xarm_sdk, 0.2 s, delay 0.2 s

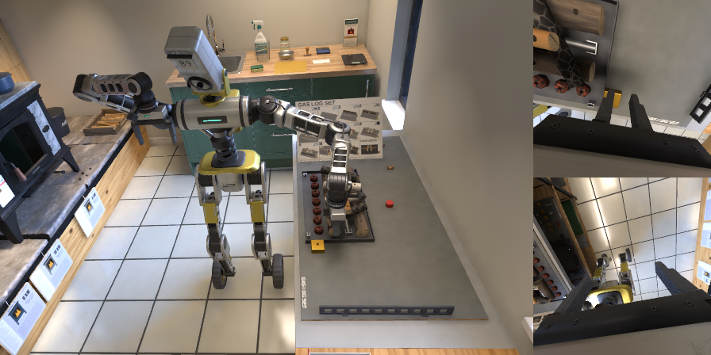R 303 -157 432, 0 0 -100, 0 -100 0, 110. L 462 456 127, 0 0 -100, 100 0 0, 27. Base. Camera 1359 340 1037, -80 -10 -60, -5 99 -9
right.set_servo_cartesian([303.4, -157.5, 431.5, -180.0, 0.0, 0.0])
right.set_gripper_position(850)
left.set_servo_cartesian([462.3, 455.9, 127.2, 179.8, 0.1, 90.0])
left.set_gripper_position(207)
base.move(0.0, 0.0, 0.0)

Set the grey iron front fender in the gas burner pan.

right.set_servo_cartesian([303.5, -157.4, 431.4, -180.0, 0.0, 0.0])
left.set_servo_cartesian([462.4, 455.9, 127.0, 179.8, 0.1, 90.1])
base.move(121.6, 0.1, 0.2)
